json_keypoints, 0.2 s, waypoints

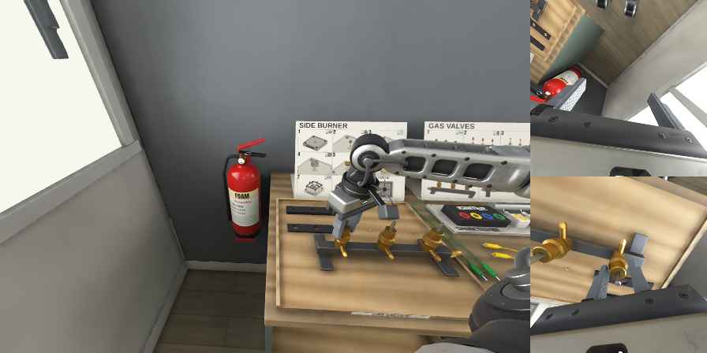R 312 -373 106, 1 0 -100, 5 100 0, 35. L 455 101 476, 0 0 -100, 0 100 0, 110. Base. Head -29 32. Camera 119 -43 463, 75 -41 -52, -48 -88 0
{"right": {"points": [311.2, -372.5, 225.8, 310.4, -400.3, 105.9, 313.3, -345.4, 105.8]}, "left": {"points": [454.7, 100.7, 596.5, 454.8, 165.6, 476.4, 454.9, 35.6, 476.5]}, "base": [0.0, 0.0, 0.000], "head": [-0.501, 0.551]}

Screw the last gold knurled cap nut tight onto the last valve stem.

{"right": {"points": [311.1, -372.4, 225.6, 310.9, -390.8, 105.7, 312.7, -354.8, 105.6]}, "left": {"points": [454.8, 100.9, 596.5, 454.8, 165.8, 476.5, 455.0, 35.8, 476.6]}}
